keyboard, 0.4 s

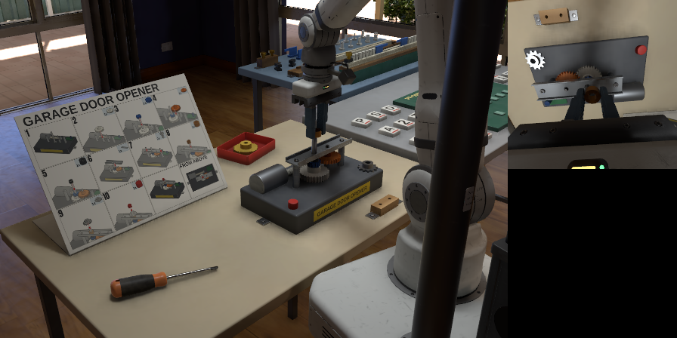R 126 467 1144, -1 100 0, -74 0 -68, 24. Base. Camera 645, -1 44 90, 100 3 0

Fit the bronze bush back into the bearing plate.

> f4 w12 x8
